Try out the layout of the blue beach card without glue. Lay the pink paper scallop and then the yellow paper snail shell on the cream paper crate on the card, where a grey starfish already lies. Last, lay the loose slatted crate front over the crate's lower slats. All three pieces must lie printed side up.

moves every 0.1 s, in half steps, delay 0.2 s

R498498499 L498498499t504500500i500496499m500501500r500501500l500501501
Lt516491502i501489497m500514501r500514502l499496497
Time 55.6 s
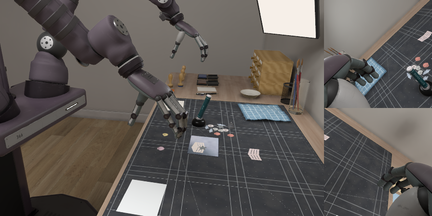C521 R497575415500600500595500468114t515476637i521609641m504609641r487610636l472611618e394469409 L529558551500600500405500532114t515524637i521391641m504391641r487390636l472389618e421465560

L497498501t515489503i501489497r498514502l498503502
Lt512471506m498511502r495514501l495512506
Lt504468504m499514499r496514500l495512506
Lt502468502m500514498r498514500l495512505
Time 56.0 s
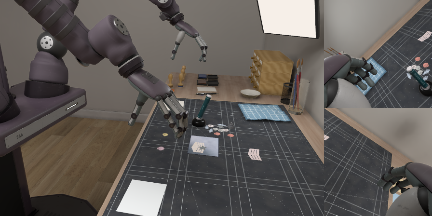C521 R497575415500600500595500468114t515476637i521609641m504609641r487610636l472611618e394469409 L529558551500600500405500532105t531512641i522380638m504404642r485404638l469392620e421465560

Lt501468498m501513498r501513499l496513504
Lt501468494m501513497r502513498l496513504
Lt501469492m501513497r502513498l497513503
Lt501471488m501513496r502513497l498513502
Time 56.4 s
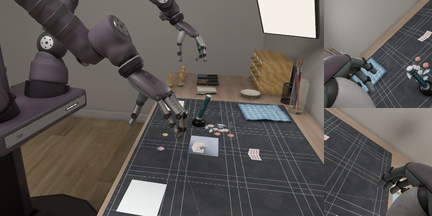C521 R497575415500600500595500468114t515476637i521609641m504609641r487610636l472611618e394469409 L529558551500600500405500532054t533469642i522379638m504420640r484421637l464413628e421465560

Lt501474487m500512496r502512497l499513501
Lt501481487m500512495r502512496l499513501
Lt500486487m500511494r501512495l501513500
Lt500489487m500511494r501511495l503512499
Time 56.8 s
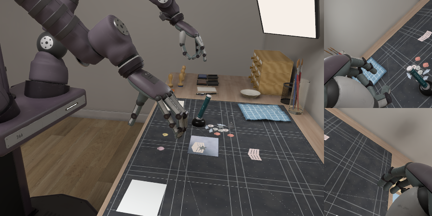C521 R497575415500600500595500468114t515476637i521609641m504609641r487610636l472611618e394469409 L529558551500600500405500532012t534435627i522379638m504437634r487437633l462429630e421465560

Lt499490486m500511493r501511494l504512499
Lt499491485m500510493r502511494l504512498
Lt499493489m501510493r502510493l504512498
Lm501509493r502510493l504511497
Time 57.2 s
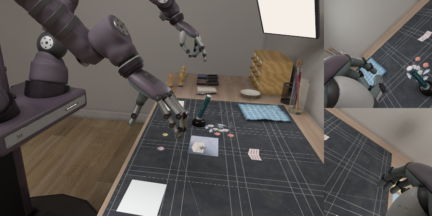C521 R497575415500600500595500468114t515476637i521609641m504609641r487610636l472611618e394469409 L529558551500600500405500532000t533421609i522379638m504451625r488452626l465445629e421465560

L496496499t499499496m500509492r501509493l505511496
Lt501500497m500508492r501509492l504511496
Lt502501499m499508491r501508492l504511495
Lm500507491r501508492l504510495
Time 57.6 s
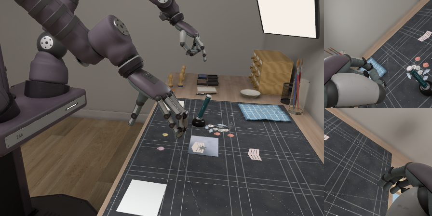C521 R497575415500600500595500468114t515476637i521609641m504609641r487610636l472611618e394469409 L529558551500600500405500532000t533418602i522379638m505462616r490464616l471460624e421465560

Lt502501500m500507491r501507491l504509495
Lt502502501m501506491r501507491l503507495
Lt502502501m501505491r501506491
Lt502502501m500505491r501506491l501503497
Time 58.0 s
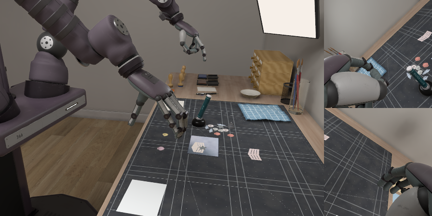C521 R497575415500600500595500468114t515476637i521609641m504609641r487610636l472611618e394469409 L528558551500600500405500532000t536419602i522379638m505471604r492473605l476472618e421465560

Rr500497500 Lt501500499m500504490r501505491l501503497
Ri501500500m501500500r500477498l499487505 Lt498499498m500504491r501505490l501503497
Ri502500500m502500500r502437479l500450505 Lt495498497m500503490r500504490l501502497
Rr503429450l503423478 Lt495498497m500503490r500504490l501502497
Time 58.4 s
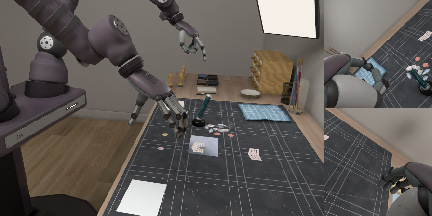C521 R497575415500600500595500468114t515476637i521609641m504609641r487604636l472608620e394469409 L528558551500600500405500532000t537420602i522379638m505477592r493480593l477476614e421465560

Ri502500500r503449442l506436444 Lm500502491r500503490l501502497
Rr502482460l505470444 Lm500501493r501502491l501502497
Rl502498466 Lm500499495r500501493l501502497
Rr501500493l502501491 Lt500500499m500498496r500499495l501502497
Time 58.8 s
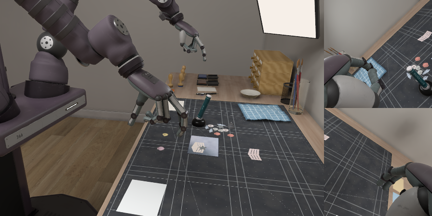C521 R497575415500600500595500468114t515475637i524609641m506609641r491531578l477528574e394469409 L528558551500600500405500532000t533418599i522379638m505480581r493485581l479478610e421465560

R497502501t500506502i500493500m500493500r500501494l501502496 L496500495500502500500m500498496r500498496l501502497
R497510501t500511502i500488500m500488500l501501498 L489504478500508500500m500498497r500498496l501501497
R497524501501498498500i500488500m500488500 L479512459500518500500t500500499m500497497r500498496l501501497
R497534501499496497500t500513501i500488500m500488500 L471518439500530500500m500497497r500498496l500501497
